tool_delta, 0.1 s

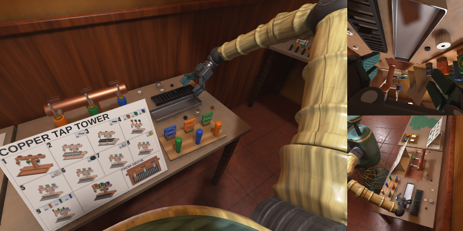R 79 484 713, -67 60 -44, 49 -10 -87, 112. Base. Camera 1321, 0 69 72, 100 0 0

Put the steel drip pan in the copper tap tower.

R511499498502498493500 B500500500
